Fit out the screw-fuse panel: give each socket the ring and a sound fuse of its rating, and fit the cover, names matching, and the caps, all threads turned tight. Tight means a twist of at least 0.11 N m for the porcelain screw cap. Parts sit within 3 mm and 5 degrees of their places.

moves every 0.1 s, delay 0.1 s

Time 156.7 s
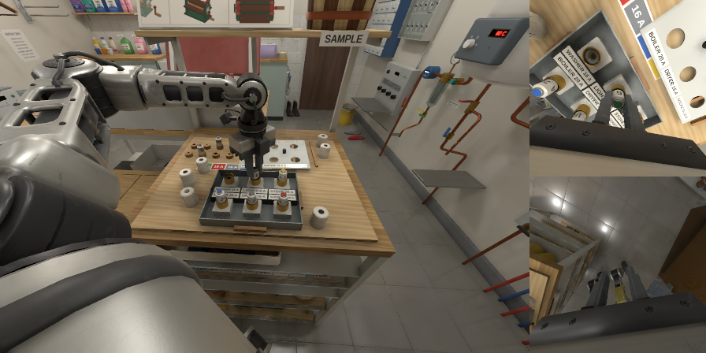C541 R608566261500600500562500422032e617529191 L490582348500600500574500567020e420522332 E538541

hold
hold
L500500500500500500512
hold
hold
hold
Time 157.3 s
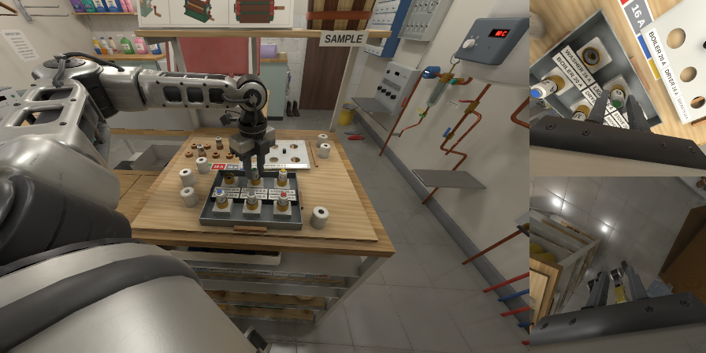C541 R608566261500600500562500422032e617529191 L490582348500600500574500567032e420522332 E538541

hold
hold
L500490500
L499481501
L497479506
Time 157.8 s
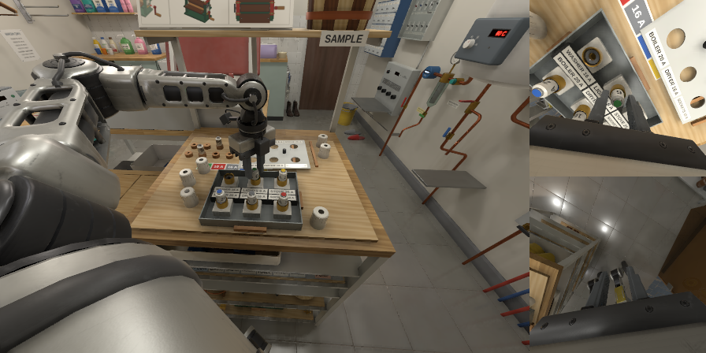C541 R608566261500600500562500422032e617529191 L490581348500600500574500567032e420521332 E538541

L493482515
L487490530
L482499542500500500503
L479505547e500500500
L478505548500500500500
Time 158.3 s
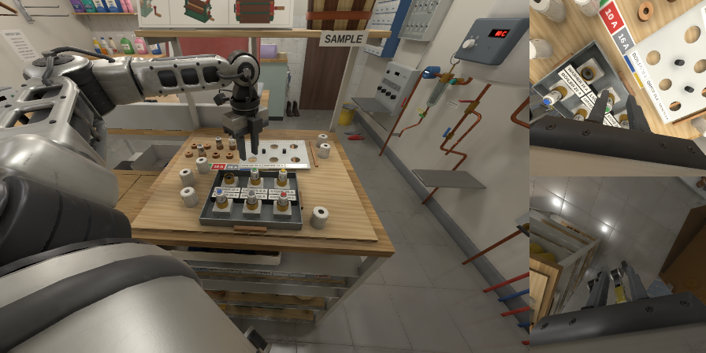C541 R608566261500600500562500422032e617529192 L485574361500600500574500567035e419521331 E538541

L479504549
L479506549
L479506548
L479505548
L481505546
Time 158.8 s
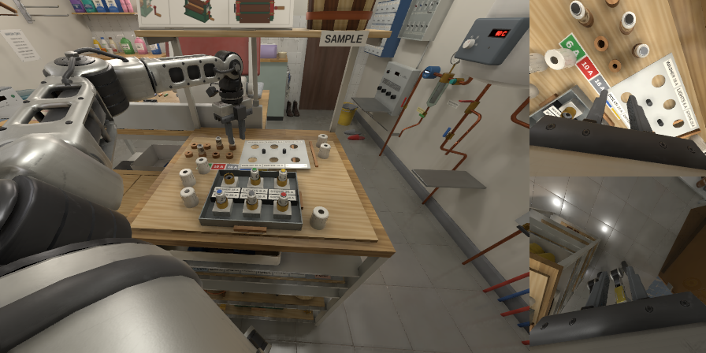C541 R608566261500600500562500422032e617529191 L473576387500600499574500567035e425521334 E538541

L484506540
L490507525
L496507511
L499505504
hold
